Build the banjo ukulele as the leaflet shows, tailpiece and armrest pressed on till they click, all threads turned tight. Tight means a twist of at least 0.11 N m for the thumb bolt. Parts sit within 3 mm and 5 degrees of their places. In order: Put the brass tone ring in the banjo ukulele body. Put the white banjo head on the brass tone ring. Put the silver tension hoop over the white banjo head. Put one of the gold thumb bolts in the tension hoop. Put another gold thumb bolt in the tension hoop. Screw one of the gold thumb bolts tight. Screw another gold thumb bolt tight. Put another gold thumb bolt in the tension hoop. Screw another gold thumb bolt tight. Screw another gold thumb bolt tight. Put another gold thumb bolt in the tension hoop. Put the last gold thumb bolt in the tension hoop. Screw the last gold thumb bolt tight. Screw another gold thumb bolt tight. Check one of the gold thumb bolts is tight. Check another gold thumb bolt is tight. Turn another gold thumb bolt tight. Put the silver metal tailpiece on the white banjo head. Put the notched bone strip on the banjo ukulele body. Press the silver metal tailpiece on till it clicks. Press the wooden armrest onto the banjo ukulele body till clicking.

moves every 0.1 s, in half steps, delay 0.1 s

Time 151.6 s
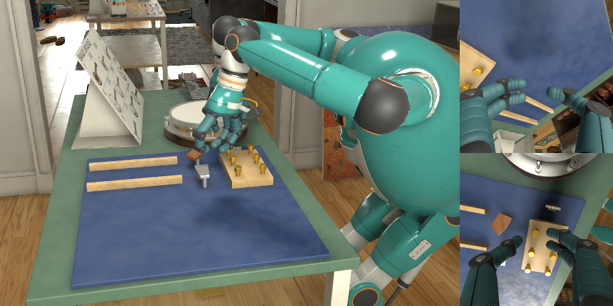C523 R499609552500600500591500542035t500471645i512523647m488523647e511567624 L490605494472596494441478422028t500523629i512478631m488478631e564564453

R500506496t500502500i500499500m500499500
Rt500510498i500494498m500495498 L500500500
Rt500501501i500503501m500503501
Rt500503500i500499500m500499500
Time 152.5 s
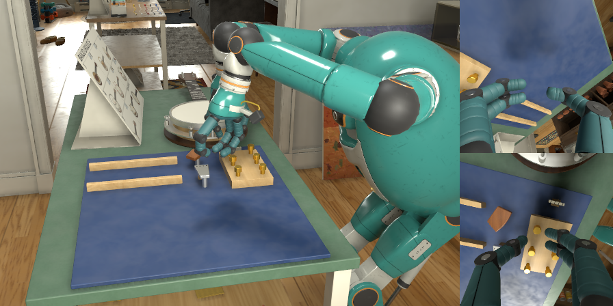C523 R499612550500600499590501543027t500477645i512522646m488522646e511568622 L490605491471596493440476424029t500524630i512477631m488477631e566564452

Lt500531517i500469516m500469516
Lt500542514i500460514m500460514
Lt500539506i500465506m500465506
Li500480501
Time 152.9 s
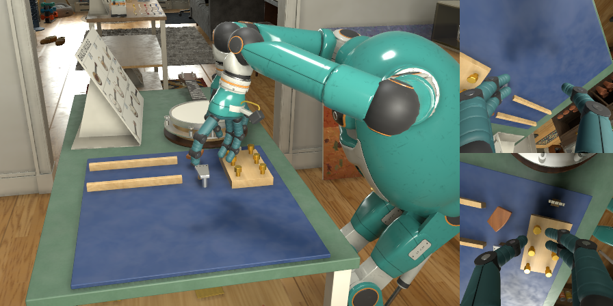C523 R499612550500600499590501543028t500477645i512522646m488522646e511568622 L490605491471595493440476424097t500558647i512444648m488443648e566564452

Lt500511498i500488499m500488498
Li500493499
hold
R500514500t500501500i500499500m500499500 Lt500492500i500509500m500509500
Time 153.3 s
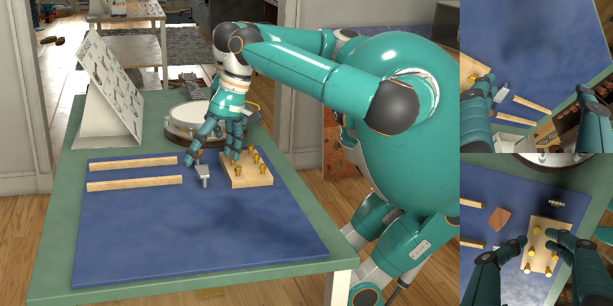C523 R499612550500600499590501543028t500477645i512522646m488522646e511568622 L490605491471596493440476424126t500575646i512427647m488427647e566564452

R500538500t500505499i500496499m500496499 Lt500488500i500512500m500512500
R500550498t500501500i500499500m500500501 Lt500489500m500512500
R500544498t500504499i500497499m500497499 Lt500491499i500509499m500511499
R500530500t500502501i500498501m500498501 Lt500493500i500510500m500511500
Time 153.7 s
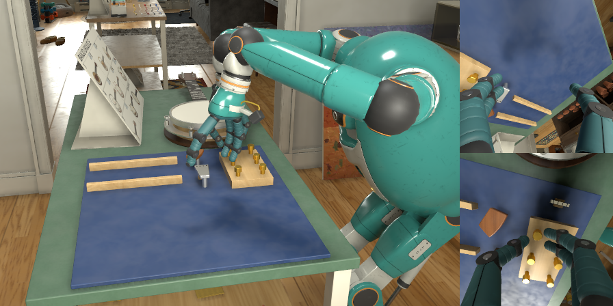C523 R499619550500600499590501543023t500480645i512520646m488521646e511572623 L490605491471596493440476424107t500563646i512438647m488440647e566564452

Rt500503500i500496500m500495500 Lt500494500i500511500m500512500
Rt500503501 Lt500494500i500511500m500512500
Rt500504500i500495500m500495500 Lt500493500i500511500m500512500
R500500500502500500500t500504500i500496500m500495500 Lt500493500i500511500m500512500
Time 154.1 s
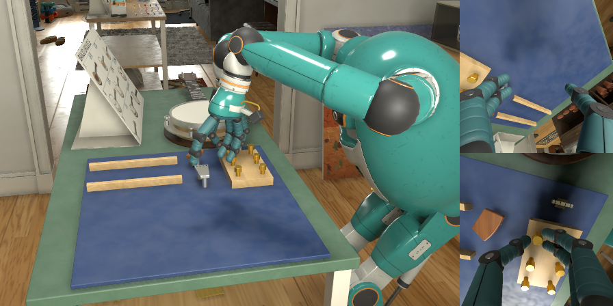C523 R499622550500600499590501543015t500484645i512516646m488516646e511574623 L490605491471596493440476424083t500554646i512453647m488455647e566564452

Rt500504500i500496500 Lt500492500i500511500m500512500
Rt500504499i500498499m500497499 Lt500491500i500512500m500512500
Rt500509497i500495498m500494498 Lt500491500i500512500m500512500
Rt500512494i500492496m500491496 Lt500491500i500512500m500512500
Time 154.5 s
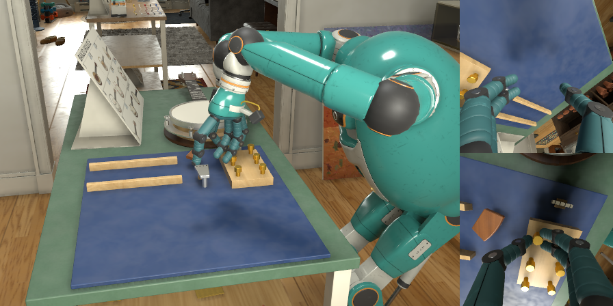C523 R499622550500600500590500543010t500486646i512513646m488513647e511574623 L490605491471596493440476424062t500546646i512464647m488467647e566564452

Ri500492497 Lt500490500i500512500m500505500
R500484500t500512495i500491497m500490496 Lt500488500i500506500m500505500
R500458500t500511496m500490496 Lt500488500i500505500m500503500
R500432502500498500500 Lt500488500
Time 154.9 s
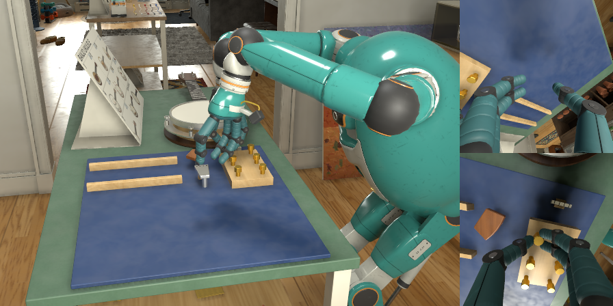C523 R499620550500600500590500543007t500488644i512513646m488513646e511573622 L490605491471596493440476424040t500533646i512476647m488476647e566564452

R500416504500494500500 Lt500497499i500505499m500504499
R498422524498474504500e508436526 Lt500496500i500501500m500501500e500498500
R496442558498442510500e500448570 Lt500497500
R494464584498418512500 Lt500497500i500499500
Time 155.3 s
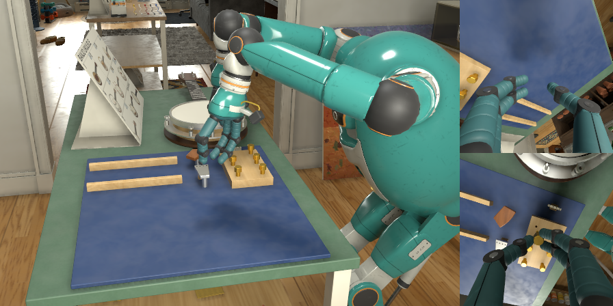C523 R499603554497600499583503556007t500488645i512512646m488513646e512563624 L490605491471595493440476424029t500526646i512479647m488479646e566564452

R492484592500410514500
R492492590502408514500
R494494590506406514500
R494496590508406514500
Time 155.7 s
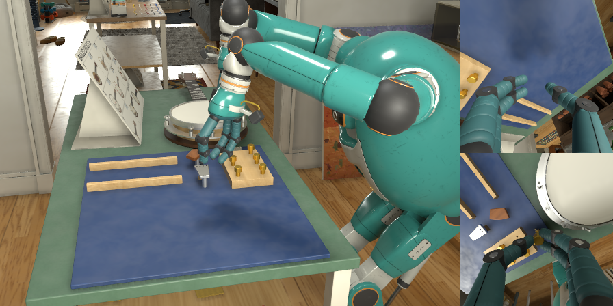C523 R497600573488599494528510596007t500488645i512512646m488513646e511561646 L490605491471596493440476424028t500523646i512478647m488478647e566564452

R494498592510408512500
R494498592514408510500
R494498590516406508500
R494500590518406504500 L506502516502496494500
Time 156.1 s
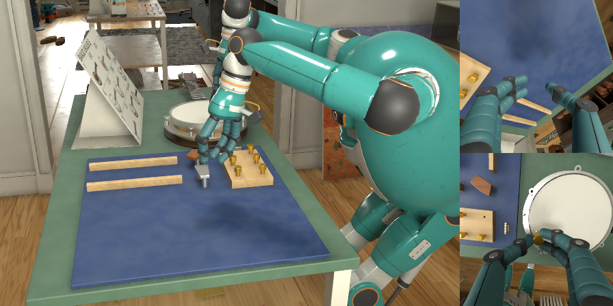C523 R496599593483598491459501591007t500488645i512512646m488513646e515564666 L490605491471595493440476424028t500523646i512478647m488478647e566564452

R492502590518408500500 L520506544506486486500
R492502590518408496500 L532508570510478480500
R492502592518406494500e538496558 L540510588512474476500
R492502590516406492500e544484558 L540514590510472474500
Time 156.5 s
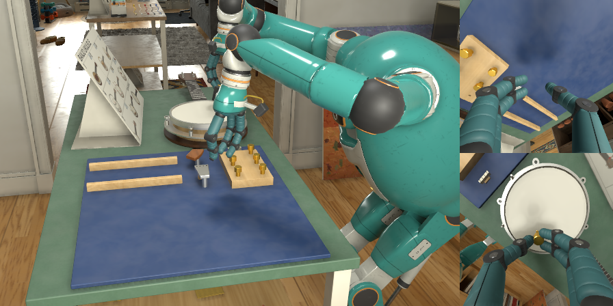C523 R495599613488599494410492543007t500488645i512512646m488513646e522567682 L496606502483598496447487416028t500523646i512478647m488478647e561564454

R492504588514406490500e538494548 L538518582508474474500
R492510580510414488500e530506538 L530526564506480480500
R494522566508430490500 L518534540504490490500
R496534544506452494500 L510530520502496496500
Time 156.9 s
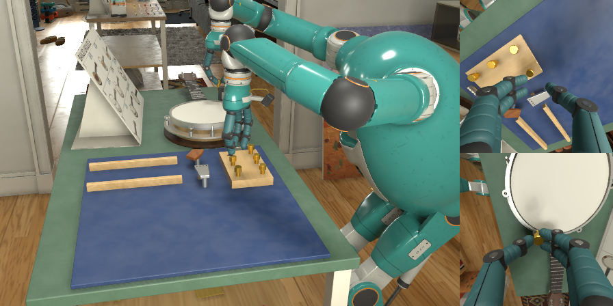C523 R493601632498600498402497478007t500488645i512512646m488513646e530566693 L504611518499600499461499408028t500523646i512478647m488478647e551565461

R498540520 L504514506
R500532504500494498500
hold
R500502500
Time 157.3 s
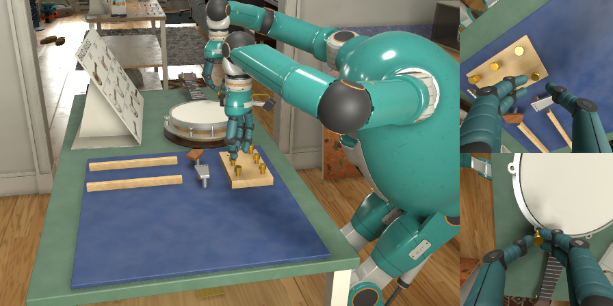C523 R493608636500600499407500463007t500488645i512512646m488513646e533569696 L505614520500600500462500407028t500523646i512478647m488478647e549567462

hold
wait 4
L498526500t500497499i500502499m500502499
L498550500t500494498i500504499m500504499
L500552500t500498500i500501500m500501500
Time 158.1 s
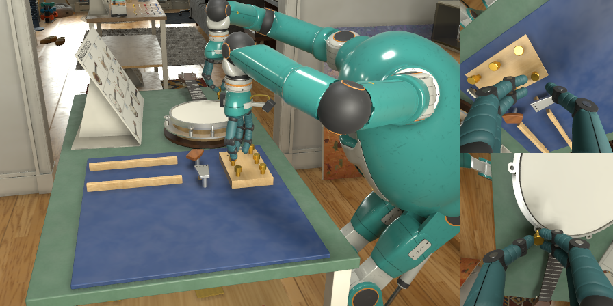C523 R493608636500600499407500463007t500488645i512512646m488513646e533569696 L504616520500600500462500407027t500523646i512478646m488479646e549568461

L500538500t500496499i500503499m500503499
L500522502t500497501i500503501m500503501
hold
Lt500497501i500503501m500503501
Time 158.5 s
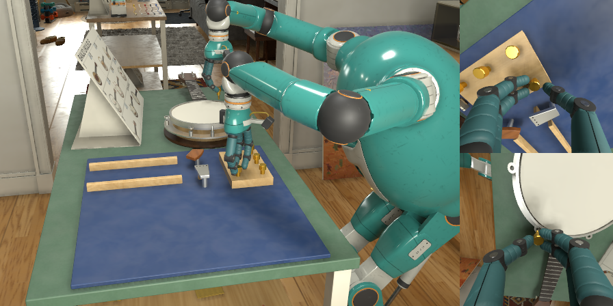C523 R493608636500600499407500463007t500488645i512512646m488513646e533569696 L504624520500600500462500407019t500518645i512482646m488482646e549571461

Lt500496500i500505500m500505500
Lt500498500i500503500m500502500
Lt500495498i500504498m500504498
Lt500491496i500507497m500506497
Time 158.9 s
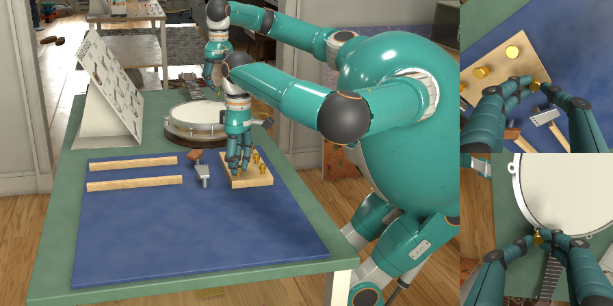C523 R493608636500600499407500463007t500488645i512512646m488513646e533569696 L504625520500600500462500407012t500515645i512485647m488486647e549572461

L500494500t500493497i500505498m500504498
L500470500i500506498m500503499
L500442500t500494498i500507498m500504499e502472504
L498420504e498462510
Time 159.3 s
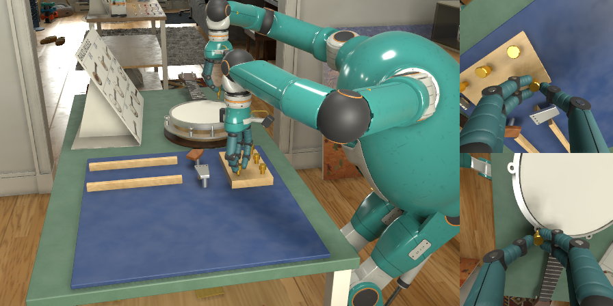C523 R493608636500600499407500463007t500488645i512512646m488513646e533569696 L504622520500600500462500407008t500513644i512485646m488488645e549571461

L494412516502498502500
L480430546504492510500i500508497
L464454574504486518500
L454478590504484518500
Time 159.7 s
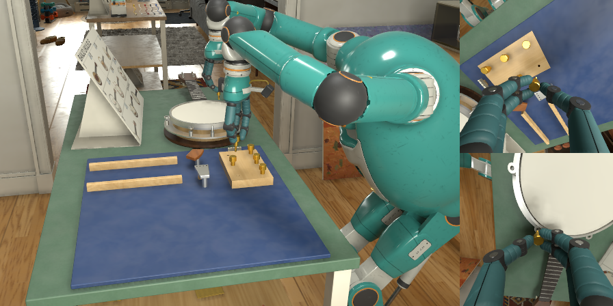C523 R493608636500600499407500463007t500488645i512512646m488513646e533570696 L502605525496600502465500406008t500513645i512486646m488489645e547563465

L452490596506482518500
L452496596506482514500t500492497
L452498596506482506500t500491497i500509497m500505499
L450498598504484498500t500492497i500508497m500504499
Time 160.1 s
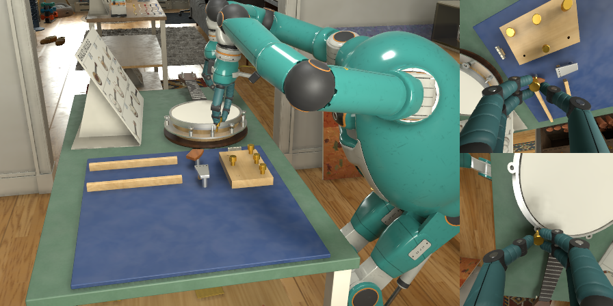C523 R493608636500600499407500463007t500488645i512512646m488513646e533570696 L492602545484599504477500403008t500513645i512486646m488489645e535562479

L450500598502484492500t500493497
L450504596498482486500t500492496i500509497m500505498
L452506594498482482500t500490496i500510497m500506498
L458516582498486482500i500511496
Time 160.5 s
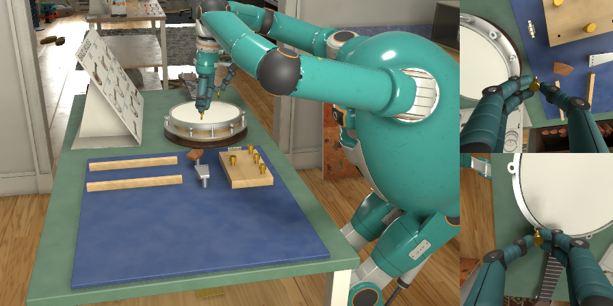C523 R493608636500600499407500463007t500488645i512512646m488513646e533570696 L481602567490599503490502400007t500512645i512486646m488489646e524561503

L466528564498490486500
L480538534498494492500t500490496
L494540510
L500526500t500491496i500510496m500505498
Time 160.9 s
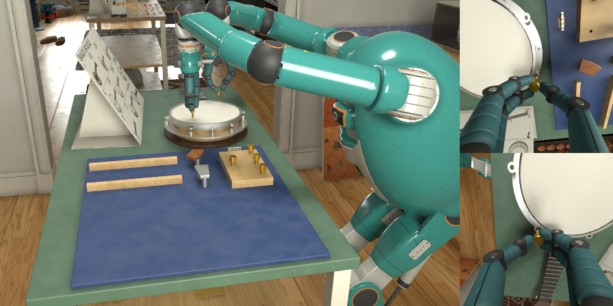C523 R493609636500600499407500463007t500488645i512512646m488513646e533570696 L474607580501600500499500400007t500512645i512486647m488490646e521563525

L500508498t500493498i500508497m500503499
hold
L500500500
Lt500493497
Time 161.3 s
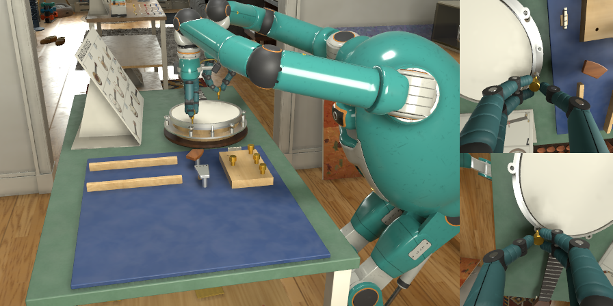C523 R493608636500600499407500463007t500488645i512512646m488513646e533570696 L474611580501600500499500400008t500513645i512486647m488490646e521565524

hold
Lt500494497i500507497
Lm500503499
hold
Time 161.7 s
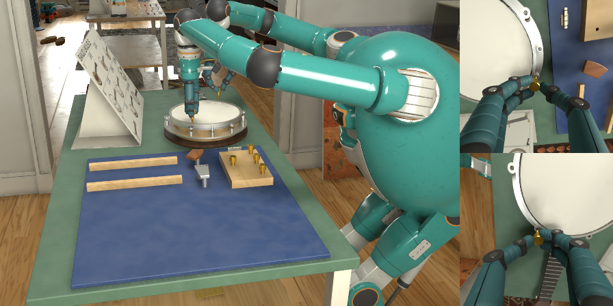C523 R493608636500600499407500463007t500488645i512512646m488513646e533570696 L474611580501600500499500400008t500513645i512486647m488489646e521565524

Lt500493497
Li500508497m500504498
R500504498500500502500 L498504498
R502508498498500504500 L494508498502500502500
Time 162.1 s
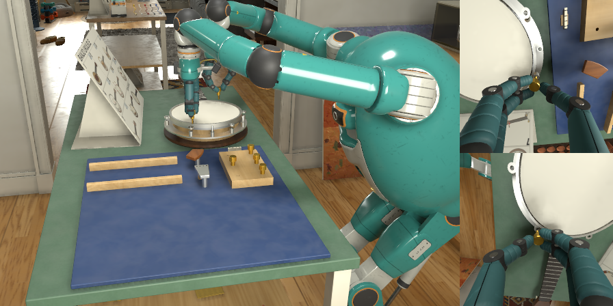C523 R493609636500600499407500463007t500488645i512512646m488513646e533570696 L474611580501600500499500400008t500513645i512486646m488490645e521565524

R502510498 L494510498
R500510500 L496508500
R500510500 L498510500
R500510500 L498512500
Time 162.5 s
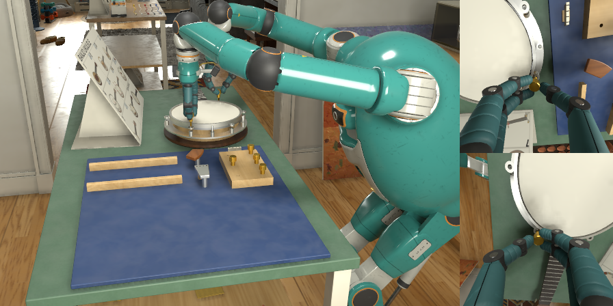C523 R493611636499600498407498463007t500488645i512512646m488513646e534570697 L473613580500600501499501400008t500513645i512486646m488490645e521566523

R500510500 L500510498
R500510500 L500510500
R500510500 L500510500
R500510500 L500510500
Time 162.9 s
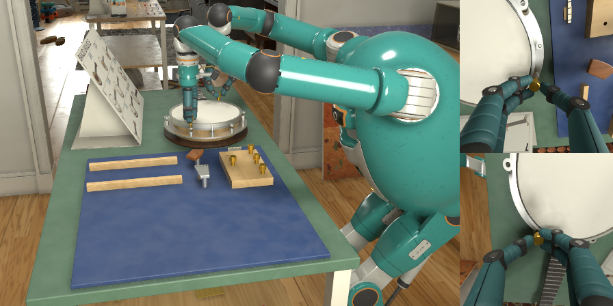C523 R493613636499600498407498463007t500488645i512512646m488513646e534571697 L473616580500600501499501400008t500513645i512486646m488490645e520568523

L500506500
L500502502
Rt500511495i500493498 Lt500492497i500507498m500502500
Lt500490496m500503499
R498500498500508500500 L500502500500508500500t500488495i500509497m500504498
R498500498500546500500 L500502502500546500500m500505498
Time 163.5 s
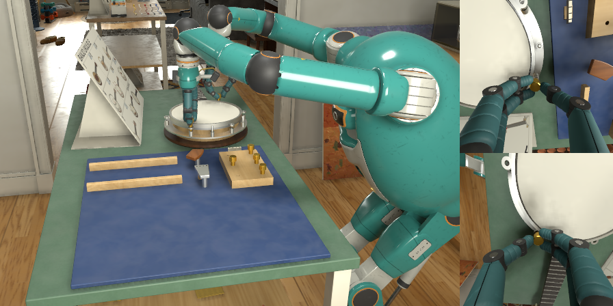C523 R493614636498600498407498463007t500488645i512512646m488513646e534571697 L473616580500600501499501400007t500513645i512487646m488491645e520568522

R500500498500588500500e500492498 L498502502500588500500
R498500498502606500500 L500500504500606500500
R498500498502610500500i500494498m500491497 L500500504500610500500
R498500498500610500500t500511495m500492497 L500500504500612498500
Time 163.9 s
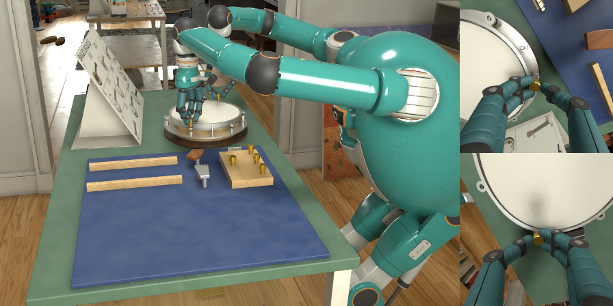C523 R493614635499600500401499517007t500488645i512512646m488512646e533570697 L473616580500600501447501415007t500513645i512487646m488491645e520568523

R496500500500610500500e498488494 L502500502500612498500
R496500500502612500500t500510496 L502500502500610500500
R496500500502612500500 L504500502500610500500
R496500502500610500500 L504500500500610500500
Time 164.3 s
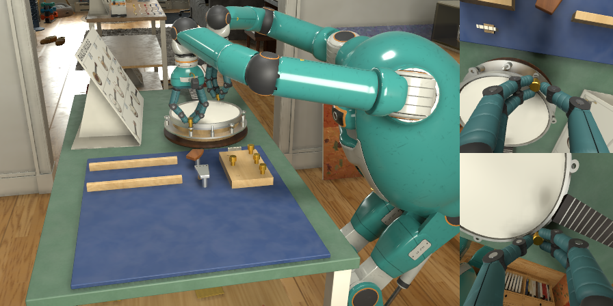C523 R493614635500600501446499584007t500487645i512512646m488512646e533569696 L473616581502600501402502482007t500513645i512487646m488491645e520569525

R498500502500610502500 L504500500500610500500
R498500502502612500500 L502500498500612500500
R498500504502612500500i500495498m500493497e504490502 L502500498500612500500
R498500504502610500500 L502500496500610500500
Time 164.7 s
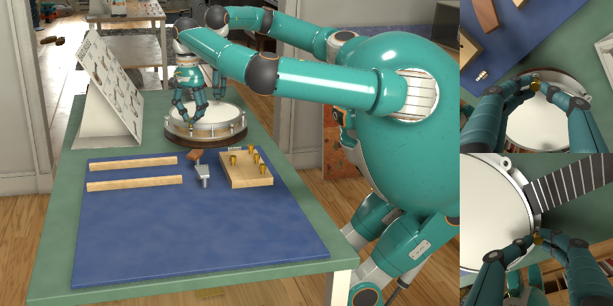C523 R492614635501600501526499596008t500487645i512512646m488512646e532569695 L473616581502600499421502561007t500513645i512487646m488491645e520569525

R500500504500610500500 L502500496500610500500
R500500504500612500500 L502500496500610498500
R500500504502612500500e506490504 L500500494500610500500
R502500504502610498500 L500500494500610500500
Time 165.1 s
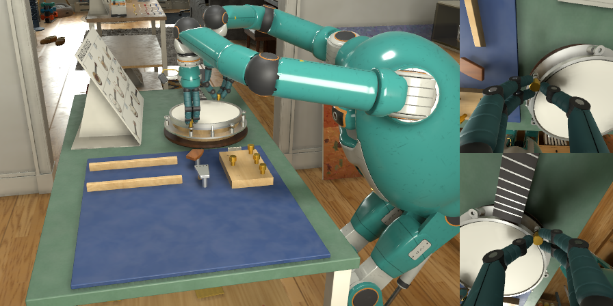C523 R492614635502600499594499535008t500487645i512512646m488512646e533566696 L474616581501600499502501600007t500513645i512487646m488491645e520570525

R502500504500610500500 L500500494500610500500
R502500504500610500500 L498500494500610500500
R504500504500612500500 L498500494500610500500
R504500502500612498500e508488504 L496500496500610500500
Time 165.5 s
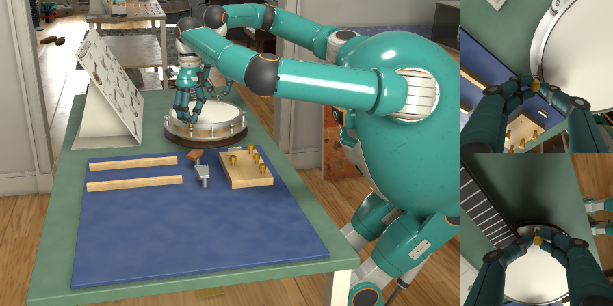C523 R492614636501600498589498455008t500487645i512512646m488512646e535565697 L474616580500600499576501565007t500513645i512487646m488491645e520570523

R504500502500610498500t500508497i500496499m500495498 L496500496500610500500t500490496i500507498m500503499
R504500502500610500500t500503499i500499500m500498500 L496500496500612500500t500497499i500502500m500501500
R504500500502604500500t500499500i500501500m500501500 L496500496500604500500t500501500i500499500m500499500
R504500500500568500500t500498500i500502500m500502500 L496500498500566500500t500502500i500498500m500498500
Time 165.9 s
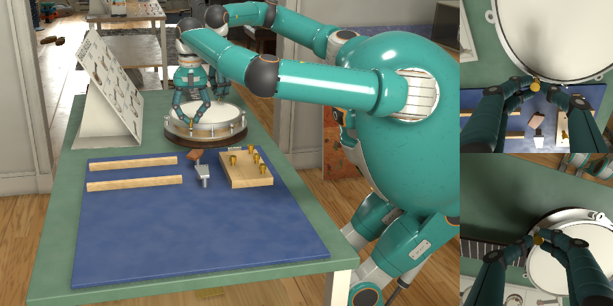C523 R492614636500600497536497407008t500487645i512512646m488513646e536564697 L474616580499600499600501498007t500514645i512486646m488491645e520570523

R502500500500520500500t500497500i500504500m500503500 L498500500500520500500t500503500i500497500m500496500
R500500500500460500500t500497500 L500500502500462498500
R498500498502414500500e496498496 L500500502502414498500
R496500500502394500500t500498500 L500500502500392498500i500500499
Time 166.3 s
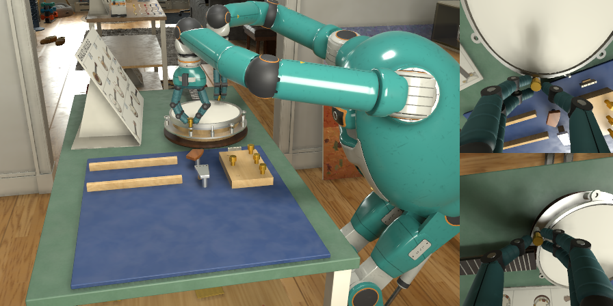C523 R493614636500600497520497402015t500484646i512515646m488516647e536564698 L473616580499600499598501481014t500517646i512484647m488488645e520570523

R498500498502390500500i500501500 L500500502500390500500
R498500498500388500500i500501500m500501500 L500500502500390500500
R498500498500388500500i500501500 L500500500500390500500
R500500498500390502500 L500500502500388500500
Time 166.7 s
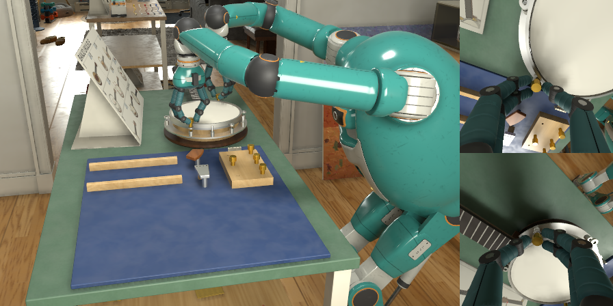C523 R492614636501600498585499448017t500482646i512517646m488517647e535565697 L473616580500600500581500559015t500518646i512484646m488487645e520570524

R500500498500390502500e498502498 L498500502500388500500
R500500498500390500500 L498500502498390500500
R500500498500390500500 L500500502498390500500i500499501m500498501
R500500498498388500500 L500500502500390502500
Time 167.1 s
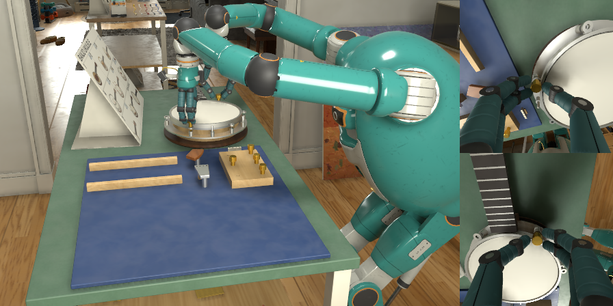C523 R492614635500600499596500528018t500482646i512517647m488517647e534566696 L473616580501600500510500599015t500518646i512484646m488487645e520570524

R500500498500388500500e498500498 L498500500500390502500m500499500
R500500498500390500500 L498500498500390500500t500501500m500498500
R502500500500390500500 L500500498500388500500
R502500500500390500500 L500500498500388500500m500498501
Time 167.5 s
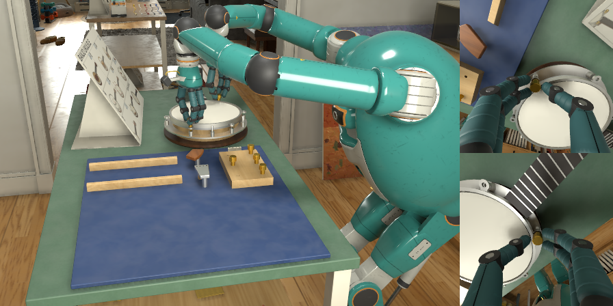C523 R492614635500600499544501590018t500482646i512517647m488517647e533567696 L473616581500600500434500575016t500518646i512483646m488485646e520569524

R502500500498390500500 L498498500500390500500m500498501
R502500500498390500500 L500500498500390500500
R502500502500390500500 L500500498498390500500
R502500500500388500500e500502500 L500500498498390500500
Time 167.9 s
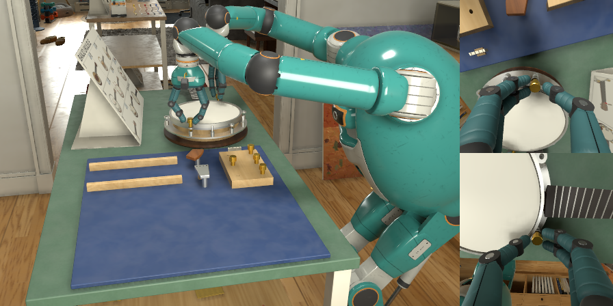C523 R493614635500600498463501593018t500482646i512517647m488517647e533569697 L473616580500600500400500500018t500518646i512483647m488483646e520568524

R502500500500388500500t500505500i500496500m500495500 L502500500500390500500t500495500i500504500m500504500
R500500502500390500500i500495500 L502500498500390500500i500505500m500505500
R500500502500390500500m500495500 L500500498500388500500t500495500i500505500m500505500
R500500502500390500500t500502499i500499499m500498499e502504502 L500500500500388500500t500498499i500502499m500502499
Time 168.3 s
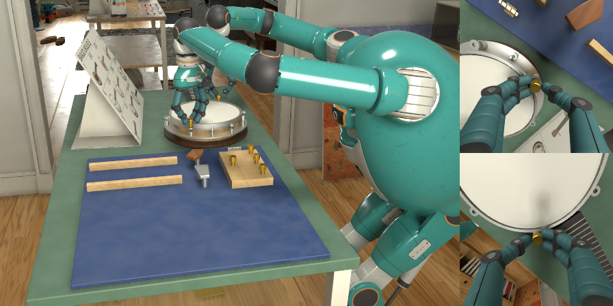C523 R493614635500600499406500534012t500485646i512515647m488514647e533570697 L473616580500600500432500427013t500515646i512485647m488485647e520568523

R500500502500398500500t500507497i500496498m500496498 L502500500500398500500t500494497i500504498m500505498
R498500502500436500500t500511495i500493497m500493497 L502500500500436500500t500489495i500507497m500508497
R498500500500476500500t500512495i500492497m500493497 L500500500500476500500t500488495i500507497m500508497
R500500500 L500500500
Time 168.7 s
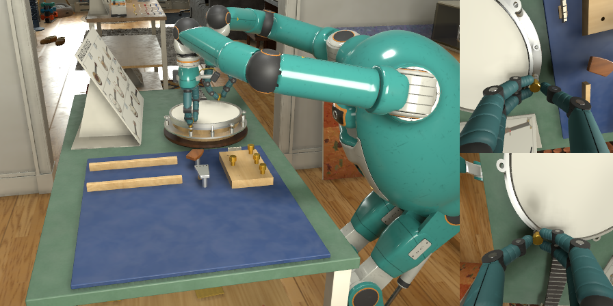C523 R493614636500600499406500467009t500486645i512513646m488512646e533571697 L473616580500600500495500400009t500513645i512488646m488487646e520567523

Rt500512495i500492497m500493497 Lt500492497i500505499m500506498
R498500500500508500500t500509496i500495498m500495498 L500500500500508500500
R498500500500548500500t500508497 L500500500500548500500
R500500498500588500500t500509496 L500500502500588500500i500505498
